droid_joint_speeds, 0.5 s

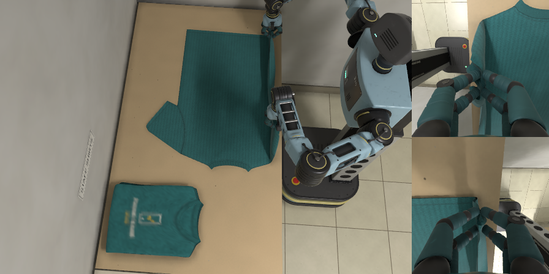R joints 101 84 -117 111 -92 81 27, 374 -398 66, -12 0 -99, -99 0 12, 0, tips 19 -9 129, 19 8 129, -19 9 129, -19 -8 129. L joints 105 38 -107 120 -79 78 79, 366 95 139, -8 0 -100, 100 0 -8, 0, tips 19 9 129, 19 -7 128, -19 -8 129, -19 8 129. Torso joints 684. Base. Camera 623 810 1651, 1 -38 -92, -100 -7 1

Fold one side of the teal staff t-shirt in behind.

[-0.07, -0.36, 0.01, -0.42, 0.23, 0.12, -0.11, 1.00, 0.000, 0.000, 0.000, 0.000, 0.000, 0.000, 0.000, 0.000, 0.000, 0.000, 0.000, 0.000, -0.11, -0.22, 0.01, -0.65, 0.15, 0.10, -0.44, 1.00, 0.000, 0.000, 0.000, 0.000, 0.000, 0.000, 0.000, 0.000, 0.000, 0.000, 0.000, 0.000, 0.000, 0.000, 0.000, 0.000]
